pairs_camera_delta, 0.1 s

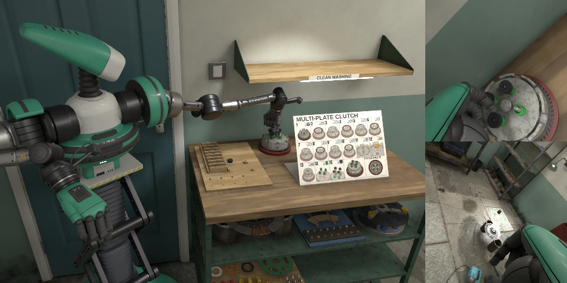R -250 217 741, 10 93 36, 80 14 -58, 5, tips 15 32 125, 16 61 126, 7 43 74, -10 40 66, -21 39 59. L 312 -47 1651, 1 97 25, 11 25 -96, 29, tips 14 -18 124, 15 -82 125, 7 -44 74, -10 -40 66, -22 -39 60. Base. Camera 801, 0 -90 -44

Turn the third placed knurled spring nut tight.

R: position x=-1 y=+1 z=-1 rotation rx=+0.1 ry=+0.0 rz=+0.0 grip=+1 thumb thumb_x=+0 thumb_y=+0 thumb_z=+0 index index_x=+1 index_y=+0 index_z=+0 middle middle_x=+0 middle_y=+0 middle_z=+0 ring ring_x=+0 ring_y=+0 ring_z=+0 little little_x=+0 little_y=+0 little_z=+0 | L: position x=+8 y=+2 z=-8 rotation rx=+0.0 ry=+0.3 rz=-0.2 grip=-3 thumb thumb_x=+0 thumb_y=+0 thumb_z=+0 index index_x=+2 index_y=+6 index_z=+0 middle middle_x=+0 middle_y=+0 middle_z=+0 ring ring_x=+0 ring_y=+0 ring_z=-1 little little_x=+0 little_y=+0 little_z=+0 | base forward=+0 left=+0 turn_left=+0.0
